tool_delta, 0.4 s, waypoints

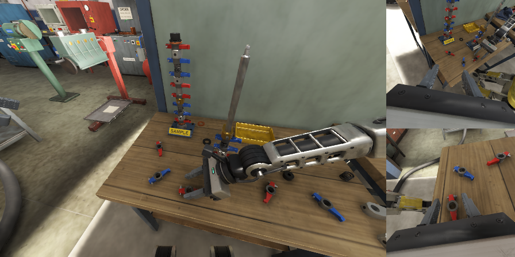R -13 398 180, -76 64 0, 0 0 100, 52. L -372 143 213, 63 64 44, 57 0 -82, 56. Base. Head 0 42. Camera 447, 0 66 75, 100 0 0

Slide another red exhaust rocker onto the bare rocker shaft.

R476499519499500501500 B500500500 E500499
